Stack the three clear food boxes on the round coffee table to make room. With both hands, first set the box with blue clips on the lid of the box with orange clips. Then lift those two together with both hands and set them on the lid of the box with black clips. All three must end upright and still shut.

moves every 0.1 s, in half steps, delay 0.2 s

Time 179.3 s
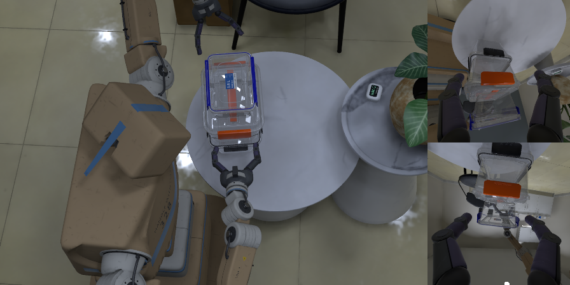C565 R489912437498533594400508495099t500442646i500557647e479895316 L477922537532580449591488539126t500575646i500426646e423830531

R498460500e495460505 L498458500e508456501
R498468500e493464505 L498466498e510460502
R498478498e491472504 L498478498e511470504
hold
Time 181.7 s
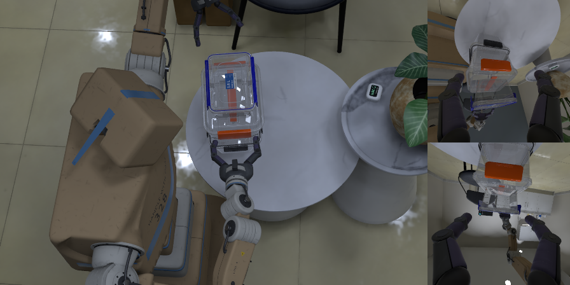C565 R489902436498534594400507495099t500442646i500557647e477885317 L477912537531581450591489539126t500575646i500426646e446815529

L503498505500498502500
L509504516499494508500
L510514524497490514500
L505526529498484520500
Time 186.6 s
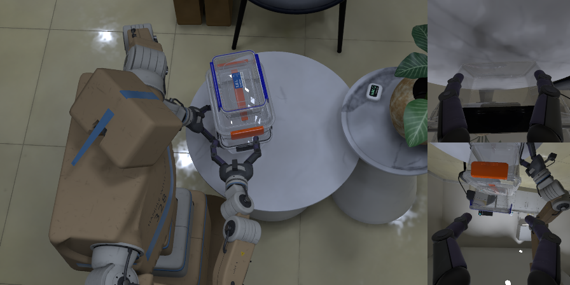C565 R489902436498534594400507495099t500442646i500557647e477885317 L475974484566574514479500598126t500575646i500425646e418886513

L535496496500482498500
L539498497500480498500
L543496500500480500500
L546496505500478500500i500502500
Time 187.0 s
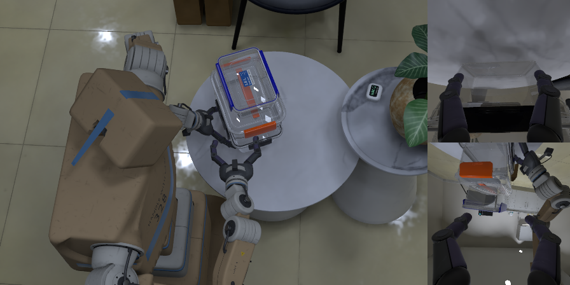C565 R489902436498534594400507495099t500442646i500557647e477885317 L482974484563574522467500594126t500575646i500425647e420891508

L550496507500476500500
L551498510500474500500
L551498512500474500500
L554496516500472500500i500501501
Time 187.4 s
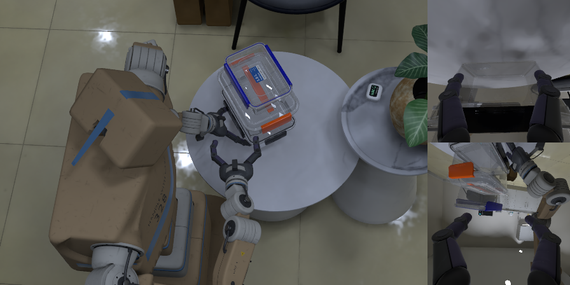C565 R489902436498534594400507495099t500442646i500557647e477885317 L492974485559574532451500587126t500575646i500426646e425896502

L552496518500474500500
L551496522500474500500
L549496523500476500500
L545496529502480500500
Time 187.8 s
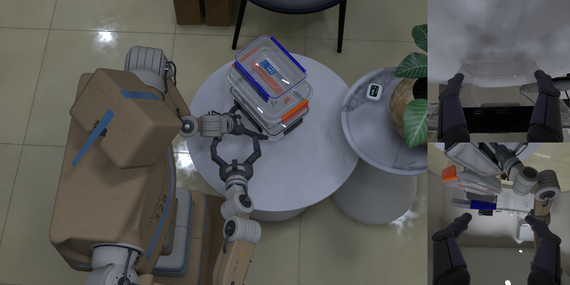C565 R489902436498534594400507495099t500442646i500557647e477885317 L502974488552574542437500578126t500575646i500426647e430900497

L542496534502484500500
L539496540
L535494543500500498500
L530494546500508498500t500500501
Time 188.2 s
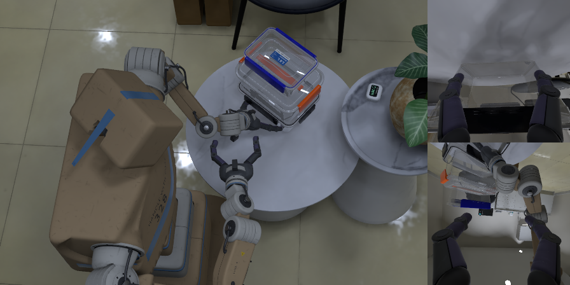C565 R489902436498534594400507495099t500442646i500557647e477885317 L512974494545574550426500567126t500575646i500426647e437902492

L525496550500516500500
L523496549500522500500
L522496547500526500500
L522496545500528500500t500499500
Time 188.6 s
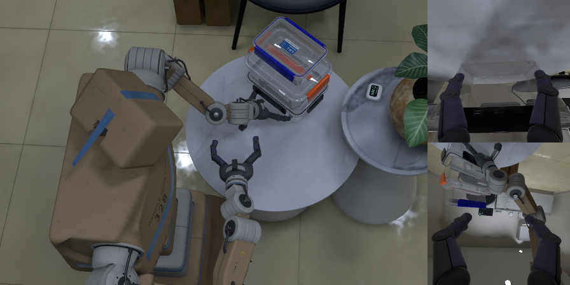C565 R489902436498534594400507495099t500442646i500557647e477885317 L520974506548574547430499572126t500575647i500426647e436899498

L524496543498528500500
L525496541498526500500
L527496540500526498500t500499500
L526496535500526498500
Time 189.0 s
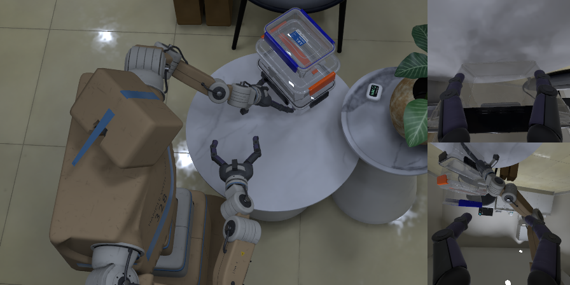C565 R489902436498534594400507495099t500442646i500557647e477885317 L525974515556574537445500584126t500575646i500427647e435895505

L525494531500524500500t500499500
L520494524500518500500i500500499
L517494519500514500500
L509496508
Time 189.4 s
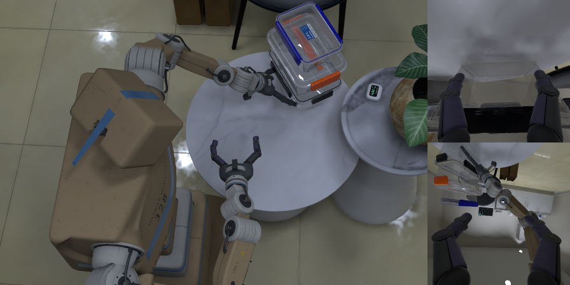C565 R489902436498534594400507495099t500442646i500557647e477885317 L531974522562574527461500592126t500575646i500427647e439891509

Lt500499500i500499500
hold
Lt500499500
L494496497
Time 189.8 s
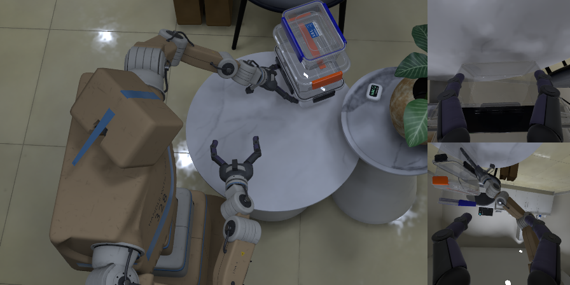C565 R489902436498533594400507495099t500442646i500557647e477885317 L533974524563574524465500594126t500574646i500426646e440890510

L483496493
L466494485
L448486472t500501500
L437474458
L437456445
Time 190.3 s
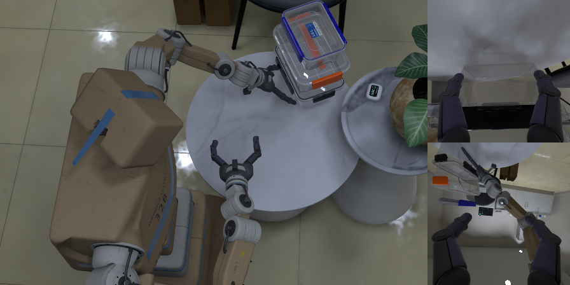C565 R489902436498533594400507495099t500442646i500557647e477885317 L528973522563574524465500594126t500574646i500426646e434889512

L442444438
L444442439
L448444441
L460456454
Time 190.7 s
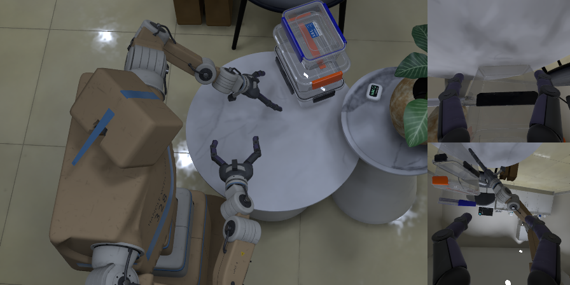C565 R489902436498533594400507495099t500442646i500557647e477885317 L515964510563574524465500594126t500575646i500426646e423883516

L473470469
L487484483
hold
hold
